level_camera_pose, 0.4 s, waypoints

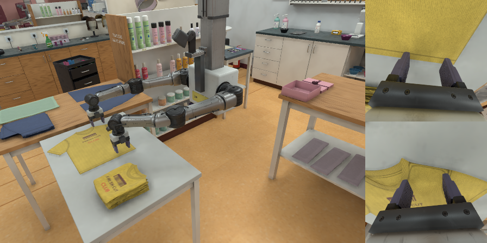R -631 790 1377, 0 100 0, 78 0 62, 63. L -392 791 1076, 0 100 0, 78 0 62, 63. Base. Camera 831, -3 51 86, 100 5 0
R342697594500600500578500562063 L402698519500600500578500562063 B500500500

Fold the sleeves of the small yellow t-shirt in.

R342703595500600500578500562063 L402704520500600500578500562063
